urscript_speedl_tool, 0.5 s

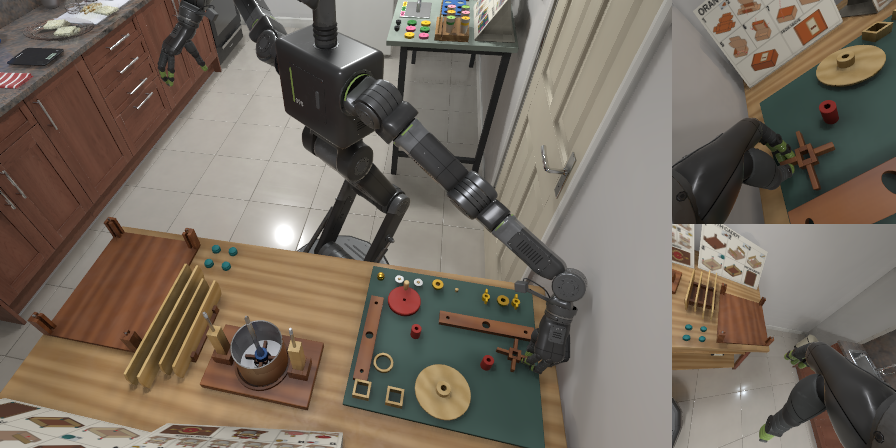R -470 605 1161, 0 100 0, -74 0 -67, 96, tips 15 -12 123, 21 106 124, 4 106 125, -13 107 122, -28 104 102. L 443 1016 443, -12 99 3, 24 0 97, 3, tips 14 -37 125, 24 -53 126, 7 -56 125, -10 -40 59, -21 -40 54. Base. Camera 1042, -3 74 67, 100 4 0

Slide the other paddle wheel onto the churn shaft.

speedl(in_tool([0.001, 0.000, 0.000, 0.00, 0.00, 0.00]), a=5) # right
rq_move(0) # right
set_thumb([0.000, 0.000, 0.000]) # right
set_index([0.000, 0.000, 0.000]) # right
set_middle([0.000, 0.000, 0.000]) # right
set_ring([0.000, 0.000, 0.000]) # right
set_little([0.000, 0.000, 0.000]) # right
speedl(in_tool([0.018, 0.001, -0.153, 0.00, 0.00, 0.00]), a=5) # left
rq_move(254) # left
set_thumb([0.000, 0.000, 0.000]) # left
set_index([0.000, 0.000, 0.000]) # left
set_middle([0.000, 0.000, 0.000]) # left
set_ring([-0.001, -0.003, -0.005]) # left
set_little([-0.001, -0.002, -0.004]) # left
set_base([0.000, 0.000, 0.000])
